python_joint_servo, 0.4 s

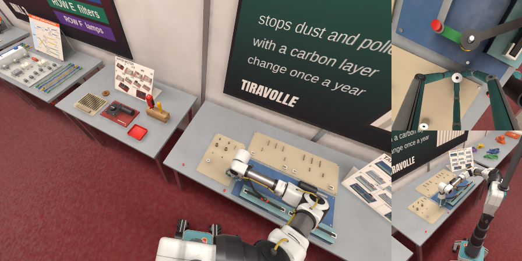R joints 51 47 -82 111 58 -80 -91, 482 -192 10, 0 0 -100, -91 42 0, 24, tips 0 -18 201, 16 9 201, -16 9 200. Torso joints 476. Base. Camera 47 1 1179, 55 8 -83, 13 -99 0
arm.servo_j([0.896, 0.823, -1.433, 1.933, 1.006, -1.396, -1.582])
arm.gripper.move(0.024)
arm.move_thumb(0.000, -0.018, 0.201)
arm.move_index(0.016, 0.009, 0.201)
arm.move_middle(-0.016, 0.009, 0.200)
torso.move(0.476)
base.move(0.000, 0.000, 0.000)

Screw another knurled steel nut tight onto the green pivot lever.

arm.gripper.move(0.007)
arm.move_thumb(0.000, -0.008, 0.197)
arm.move_index(0.004, 0.002, 0.195)
arm.move_middle(-0.004, 0.003, 0.195)
